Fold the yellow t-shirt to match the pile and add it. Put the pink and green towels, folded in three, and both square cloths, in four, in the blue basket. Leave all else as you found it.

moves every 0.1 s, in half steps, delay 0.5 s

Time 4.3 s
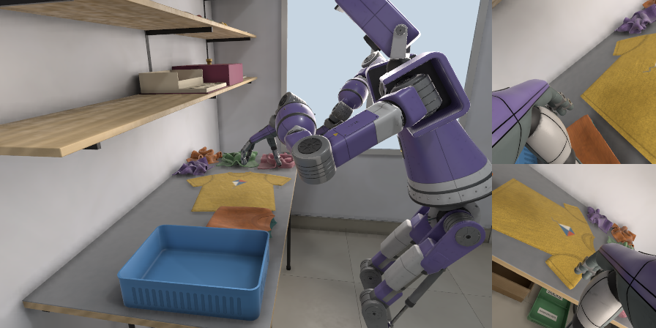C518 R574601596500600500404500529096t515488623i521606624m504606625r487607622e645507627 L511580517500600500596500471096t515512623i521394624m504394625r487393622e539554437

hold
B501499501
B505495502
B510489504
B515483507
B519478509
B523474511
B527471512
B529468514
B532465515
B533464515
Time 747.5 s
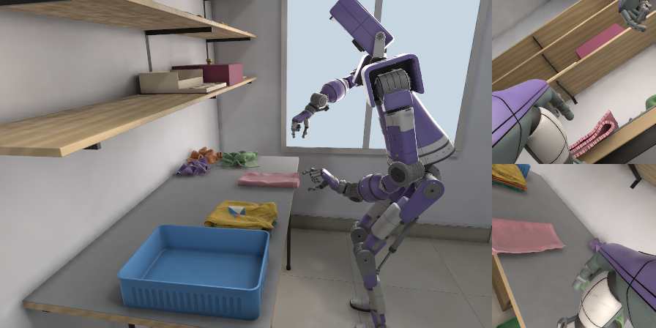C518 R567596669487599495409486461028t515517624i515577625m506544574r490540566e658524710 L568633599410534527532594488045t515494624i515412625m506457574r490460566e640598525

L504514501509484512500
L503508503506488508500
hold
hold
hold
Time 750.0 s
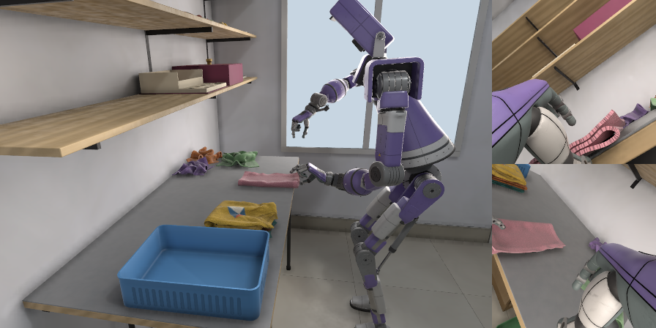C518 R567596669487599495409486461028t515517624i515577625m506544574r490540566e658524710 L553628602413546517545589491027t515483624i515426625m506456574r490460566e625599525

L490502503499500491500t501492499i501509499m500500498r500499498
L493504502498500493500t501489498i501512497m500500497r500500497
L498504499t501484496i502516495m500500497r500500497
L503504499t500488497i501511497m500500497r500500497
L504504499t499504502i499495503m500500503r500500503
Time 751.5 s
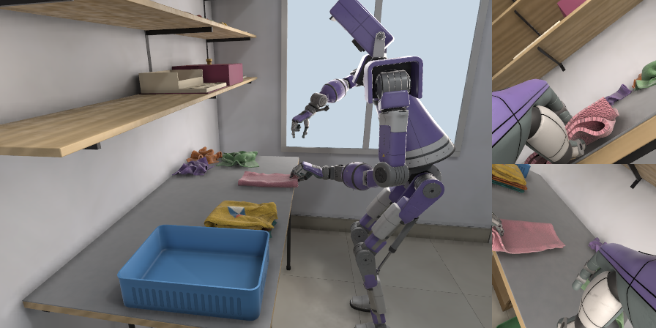C518 R567596669487599495409486461028t515517624i515577625m506544574r490540566e658524710 L551630603423562515561579488000t516463623i516444624m506457571r490460563e628599524

Lt501484494i503516494m500500497r500499498
Lm500500497r500499498
Lm500499498
Lt501483494m500499498r500499499
Li502516493m500499499
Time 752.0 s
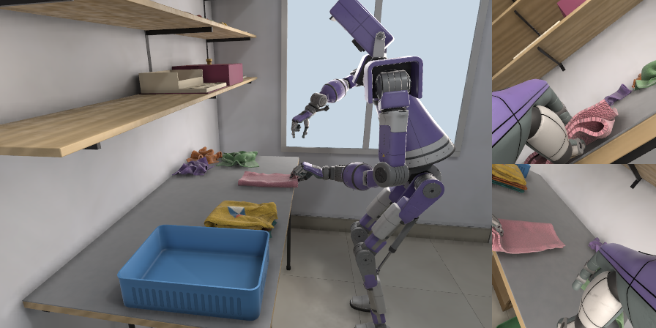C518 R567596669487599495409486461028t515517624i515577625m506544574r490540566e658524710 L551631603423562515561579488000t516463623i516444624m507456566r490459558e628599524

hold
L500498500
L498488499
L496478499
L496470501
L495466502
L493462502
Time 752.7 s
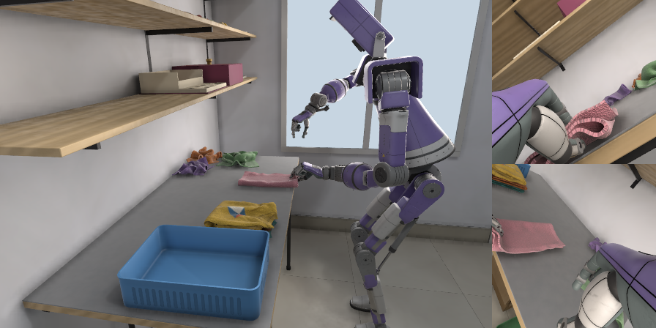C518 R567596669487599495409486461028t515517624i515577625m506544574r490540566e658524710 L551630603423562515561579488000t516463623i516444624m507455563r490457556e628599524

L494460500
L491458501e495500496
L490458503e492500497
L489454502e494500500
L487454502
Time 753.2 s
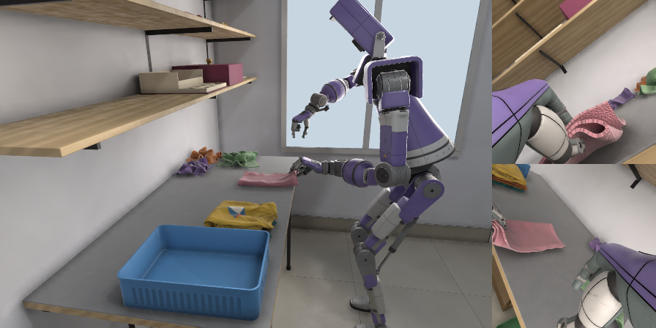C518 R567596669487599495409486461028t515517624i515577625m506544574r490540566e658524710 L550622603423562515561579488000t516463623i516444624m507455563r490457556e629598523

L480450503501500498500
L475448504
L473446505501500498500
L471442504
L471444504499500497500
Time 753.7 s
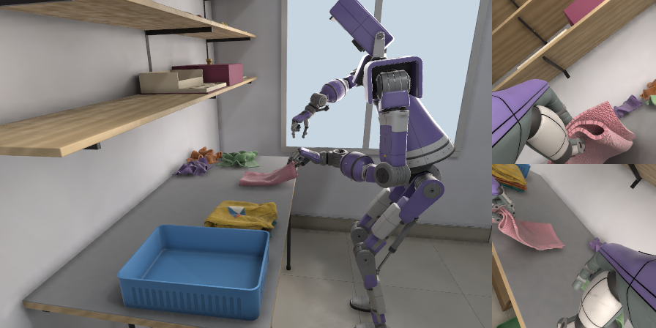C518 R567596669487599495409486461028t515517624i515577625m506544574r490540566e658524710 L547611603423562515561579488000t516463623i516444624m507455563r490457556e628598523

L470444502
L468444501499500497500
L467444503e445496512
L463442502499500497500e428490506
L462442499499500496500e433488510
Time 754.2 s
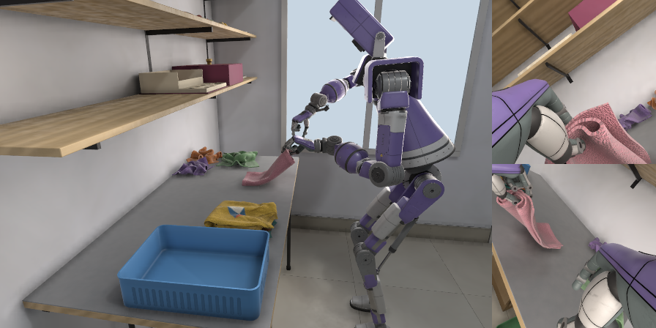C518 R567596669487599495409486461028t515517624i515577625m506544574r490540566e658524710 L540596604424564515563577488000t516463623i516444624m507455563r490457556e623599526

L460440499
L463444497499500496500
L463446495e433478508
L462446493499500497500e428474500
L461448490e439474504
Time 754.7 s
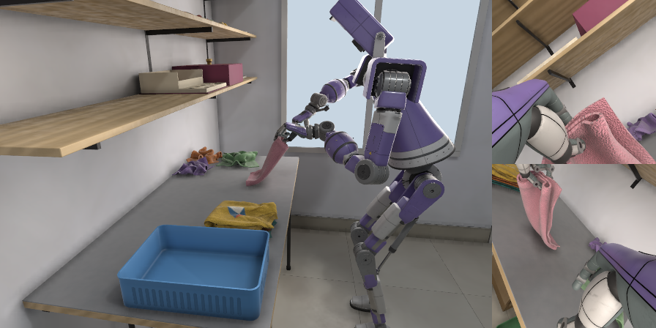C518 R567596669487599495409486461028t515517624i515577625m506544574r490540566e658524710 L530581604426566514565575487000t516463623i516444624m507455563r490457556e609597530

L464450487501500498500
L464450483501500498500
L461448478
L462450476499500497500
L463452474
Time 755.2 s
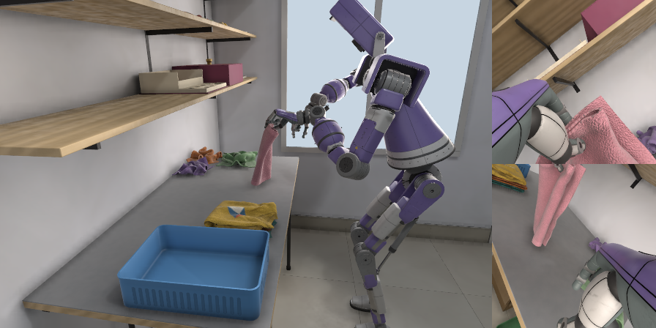C518 R567596669487599495409486461028t515517624i515577625m506544574r490540566e658524710 L520567603428568514567573487000t516463623i516444624m507455563r490457556e593592532

L464456475
L468462476501500498500
L473466480e478482503
L479474486e496500524
L488484492e505506527
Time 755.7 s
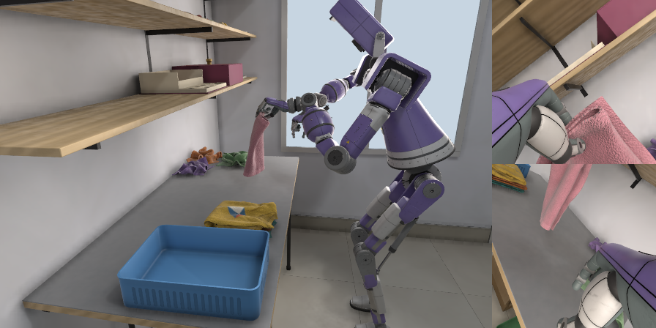C518 R567596669487599495409486461028t515517624i515577625m506544574r490540566e658524710 L510554597430570513568572487000t516463623i516444624m507455563r490457556e581585532

hold
hold
hold
hold
hold
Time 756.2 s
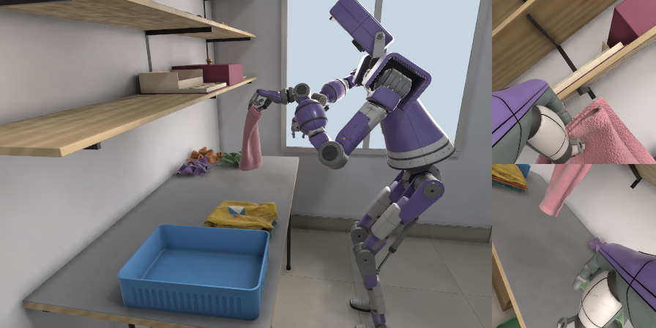C518 R567596669488599495409486461028t515517624i515577625m506544574r490540566e658524710 L504546593430570514569571487000t516463623i516444624m507455563r490457556e578583534

hold
hold
hold
hold
hold
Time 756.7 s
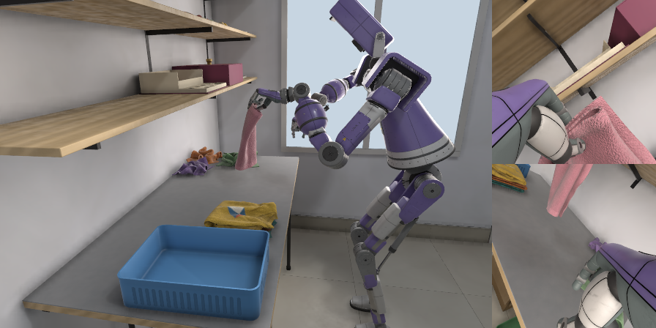C518 R567596669487599495409486461028t515517624i515577625m506544574r490540566e658524710 L504546593430570514569571487000t516463623i516444624m507455563r490457556e578583535

hold
hold
hold
hold
hold
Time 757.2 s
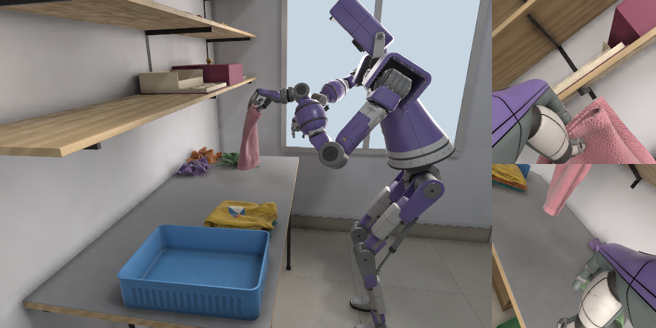C518 R567596669487599495409486461028t515517624i515577625m506544574r490540566e658524710 L504546593430570514569571487000t516463623i516444624m507455563r490457556e578583535

hold
hold
hold
hold
hold
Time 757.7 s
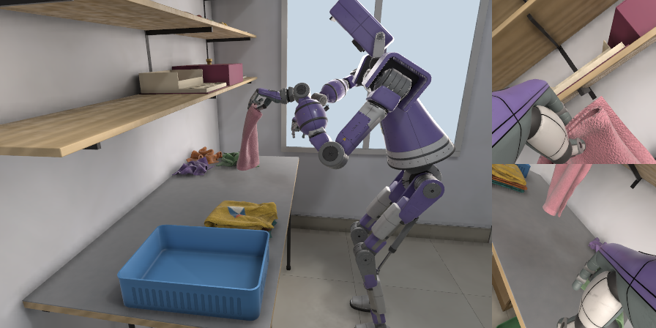C518 R567596669487599495409486461028t515517624i515577625m506544574r490540566e658524710 L504546593430570514569571487000t516463623i516444624m507455563r490457556e578583535

hold
hold
hold
hold
hold
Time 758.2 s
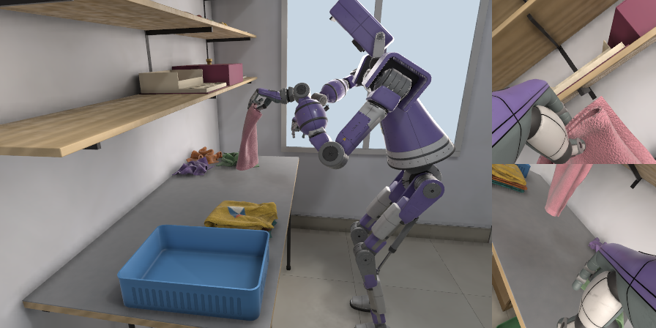C518 R567596669487599495409486461028t515517624i515577625m506544574r490540566e658524710 L504546593430570514569571487000t516463623i516444624m507455563r490457556e578583535

hold
hold
hold
hold
hold
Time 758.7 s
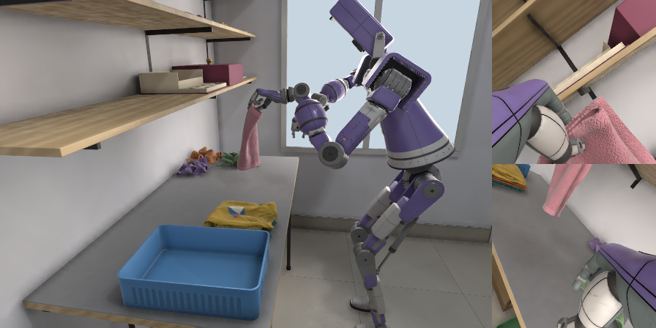C518 R567596669487599495409486461028t515517624i515577625m506544574r490540566e658524710 L504546593430570514569571487000t516463623i516444624m507455563r490457556e578583535

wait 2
B500502500
B501504500
B501507500
B501509500
B501511500
B501512501
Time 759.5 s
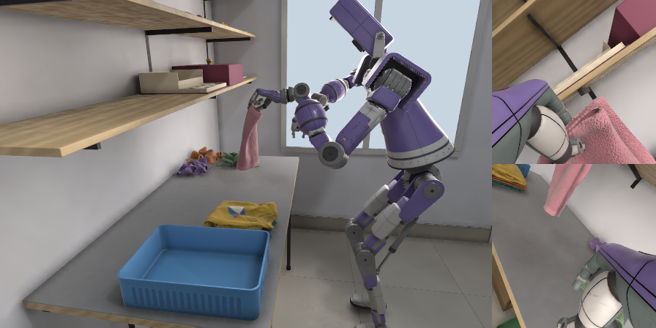C518 R567596669487599495409486461028t515517624i515577625m506544574r490540566e658524709 L504546593430570514569571487000t516463623i516444624m507455563r490457556e578583534

B501514501
B501517500
B501519500
B501521501
L500500500 B502523501
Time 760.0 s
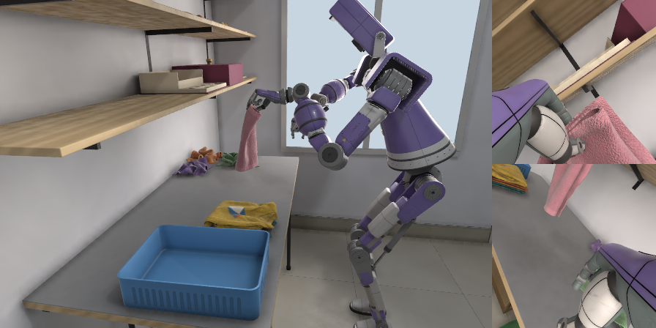C518 R565596664487599495409486461028t515517624i515577625m506544574r490540566e656524705 L502546588430570513569571487000t516463623i516444624m507455563r490457556e576583530

B502525500
B502527500
B502528501
B502530501
B503530501
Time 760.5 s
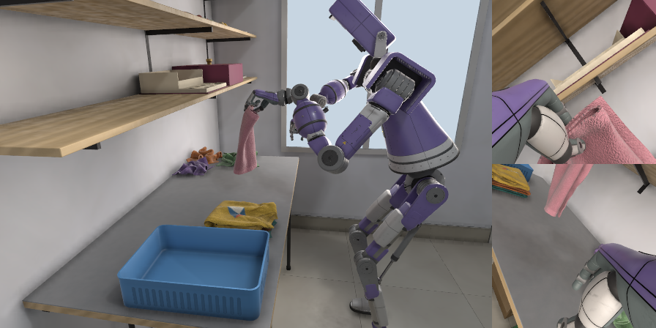C518 R562596654487599495409486461028t515517624i515577625m506544574r490540566e653524695 L499546577430570513569571487000t516463623i516444624m507455563r490457556e573583520

B503533501
B503534501
B502535501
B503536501
B503537501
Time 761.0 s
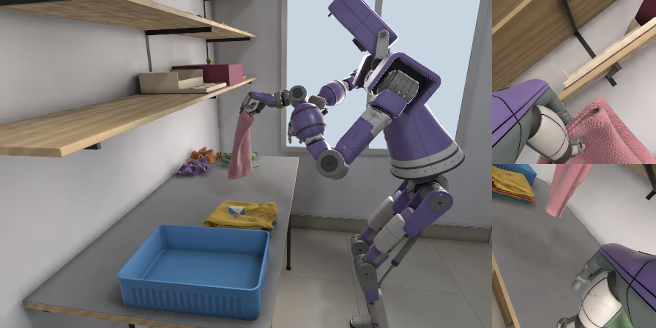C518 R558596639487599495409486461028t515517624i515577625m506544574r490540566e648524680 L495546562430570513569571487000t516463623i516444624m507455563r490457556e569583505

B503539501
B503539501
B503540501
B503540501
B503540501
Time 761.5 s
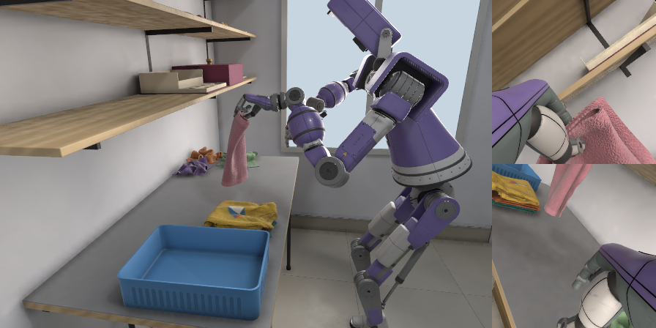C518 R552596620487599494409486461028t515517624i515577625m506544574r490540566e642524662 L489546544430570513569571487000t516463623i516444624m507455563r490457556e564583486

B503540501
B503541501
B503542501
B503541501
B503541501
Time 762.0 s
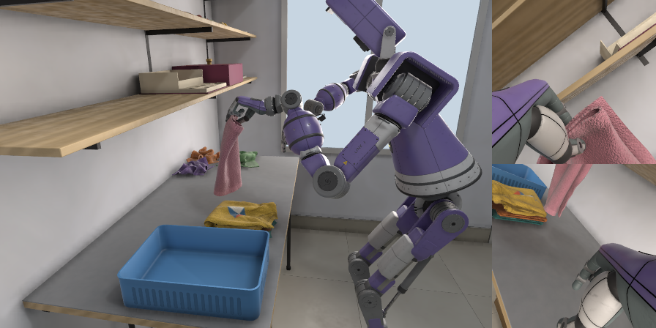C518 R546596599488599494409486460028t515517624i515577625m506544574r490540566e636524641 L483546522430570513569571488000t516463623i516444624m507455563r490457556e558583465

B504541501
B504541501
B503540501
B503540501
B503538501
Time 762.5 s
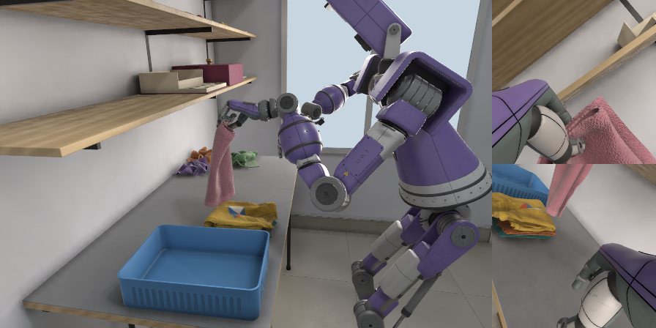C518 R539596578488599494409486460028t515517624i515577625m506544574r490540566e629524620 L477546500430570512569571488000t516463623i516444624m507455563r490457556e552583444

B503537501
B503537501
B502536501
B502535501
B503533501
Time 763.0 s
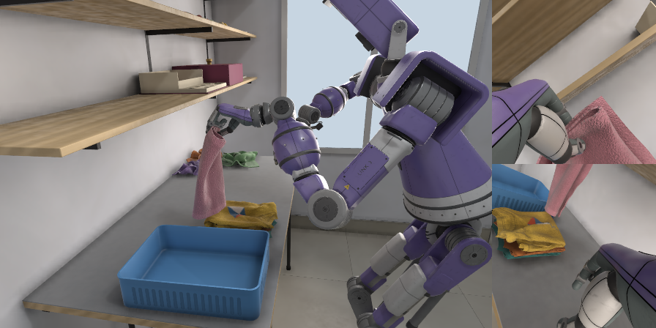C518 R533596557488599494410486459028t515517624i515577625m506544574r490540566e623524599 L471546479430570512569571488000t516463623i516444624m507455563r490457556e546583423

B503532501
B502530501
B502529501
B502527501
B502525500
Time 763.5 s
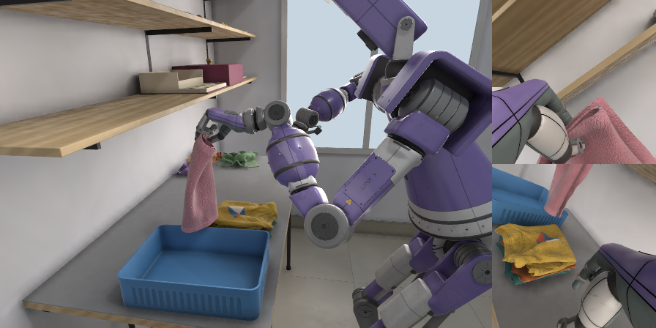C518 R528596538488599494410486459028t515517624i515577625m506544574r490540566e617524581 L466546460430570512569571489000t516463623i516444624m507455563r490457556e542583404

B502524500
B502522500
B502520501
B501518501
B501516501
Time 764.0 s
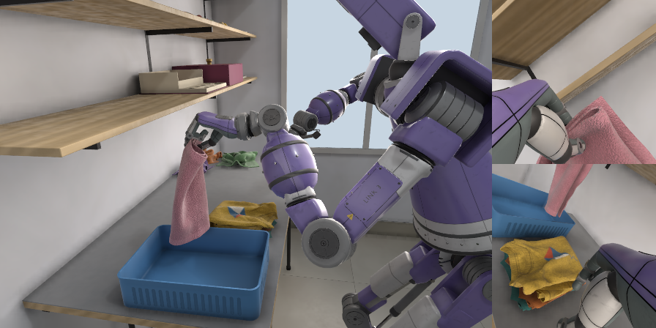C518 R523596523488599494410486459028t515517624i515577625m506544574r490540566e613524567 L462546445430570512569571489000t516463623i516444624m507455563r490457556e538583389

B501514500
B501511500
B501509500
B501507500
B500505500
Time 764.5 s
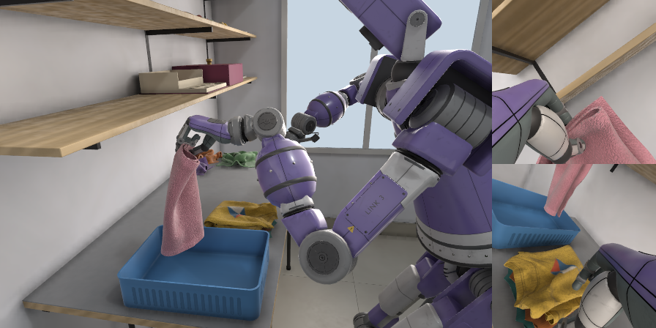C518 R520596513488599494410486459028t515517624i515577625m506544574r490540566e610524556 L459546435430570512569571489000t516463623i516444624m507455563r490457556e535583379

hold
hold
hold
hold
hold
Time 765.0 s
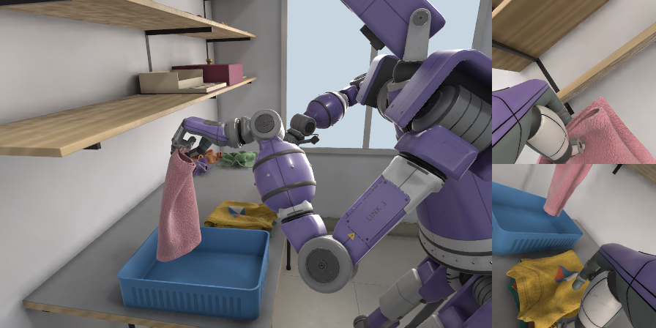C518 R519596509488599494410486459028t515517624i515577625m506544574r490540566e609524552 L458546431430570512569571489000t516463623i516444624m507455563r490457556e534583375

hold
hold
hold
hold
hold
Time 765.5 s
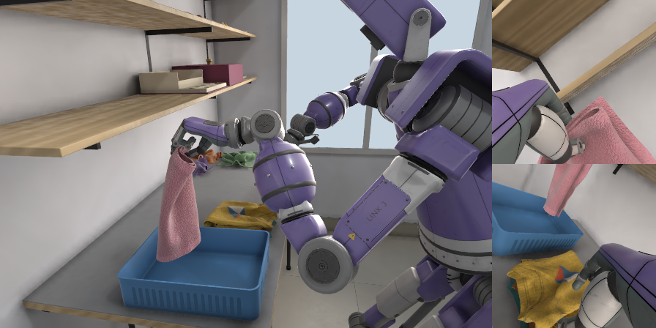C518 R519596508488599494410486459028t515517624i515577625m506544574r490540566e609524552 L458546430430570512569571489000t516463623i516444624m507455563r490457556e534583375

hold
hold
hold
hold
hold
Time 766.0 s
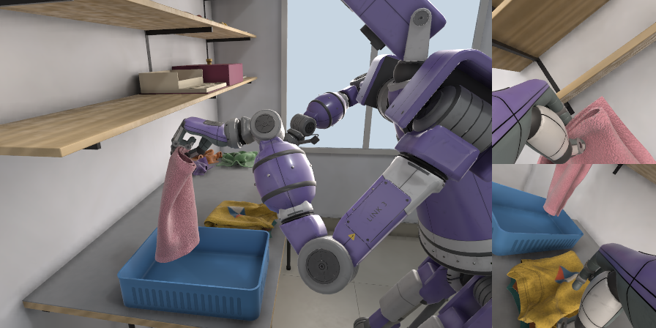C518 R519596508488599494410486459028t515517624i515577625m506544574r490540566e609524552 L458546430430570512569571489000t516463623i516444624m507455563r490457556e534583374

hold
hold
hold
hold
hold
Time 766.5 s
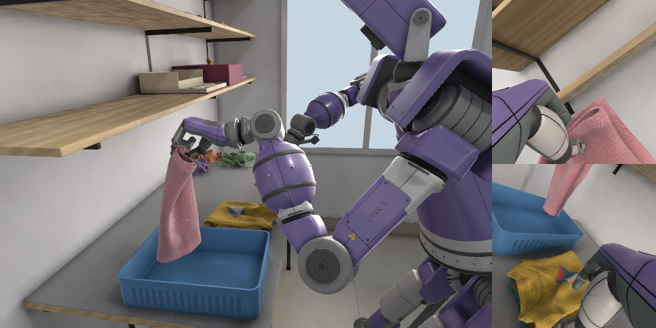C518 R519596508488599494410486459028t515517624i515577625m506544574r490540566e609524552 L458546430430570512569571489000t516463623i516444624m507455563r490457556e534583374

hold
hold
hold
hold
hold
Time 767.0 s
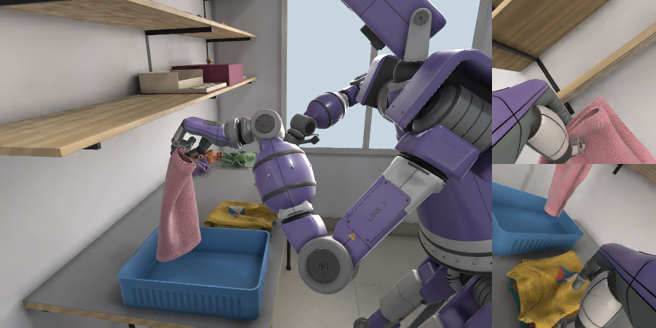C518 R519596508488599494410486459028t515517624i515577625m506544574r490540566e609524552 L458546430430570512569571489000t516463623i516444624m507455563r490457556e534583374

hold
hold
hold
hold
hold
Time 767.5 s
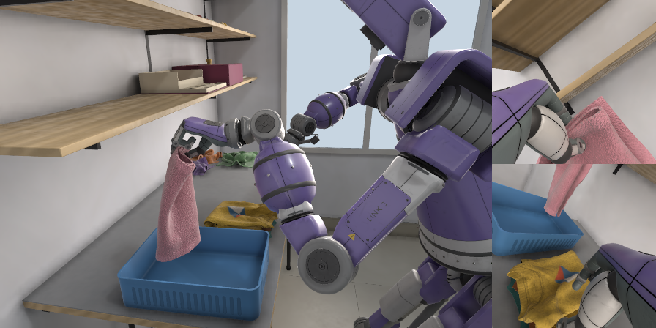C518 R519596508488599494410486459028t515517624i515577625m506544574r490540566e609524552 L458546430430570512569571489000t516463623i516444624m507455563r490457556e534583374

hold
hold
hold
hold
hold
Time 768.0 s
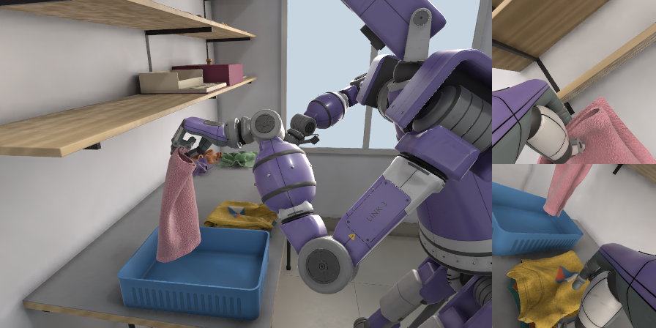C518 R519596508488599494410486459028t515517624i515577625m506544574r490540566e609524552 L458546430430570512569571489000t516463623i516444624m507455563r490457556e534583374

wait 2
L490508503
L481516506
L476524508
L473526510
L471528509
L471528509
L473528510
L474528508
L475530506
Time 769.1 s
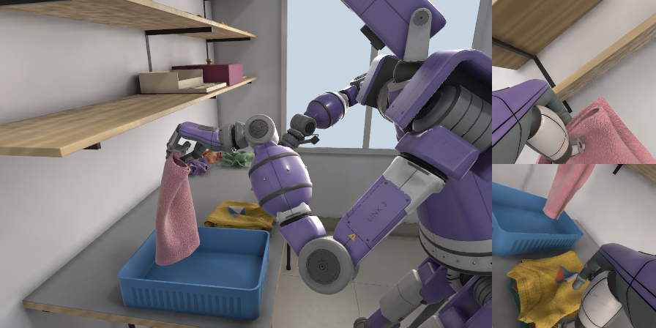C518 R519596508488599494410486459028t515517624i515577625m506544574r490540566e609524552 L453550432430570512569571489000t516463623i516444624m507455563r490457556e534583375

L477532505
L477532505
L477532505
L477534505
L480532503
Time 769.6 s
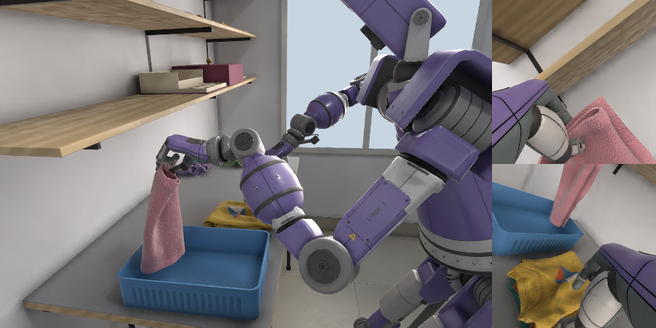C518 R519596508488599494410486459028t515517624i515577625m506544574r490540566e609524552 L446558434430570512569571489000t516463623i516444624m507455563r490457556e535584375

L487528502
L492526499
L496522499
L500518500
L502516501
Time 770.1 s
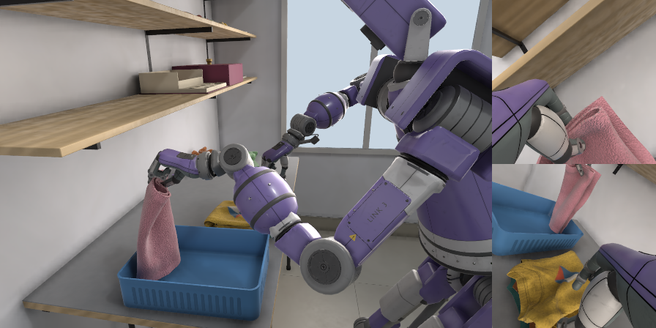C518 R519596508488599494410486459028t515517624i515577625m506544574r490540566e609524552 L440567435430570512569571489000t516463623i516444624m507455563r490457556e535584376

L503516499499500497500
L507518498
L514520497499500496500
L520522497499500496500
L525524496499500496500
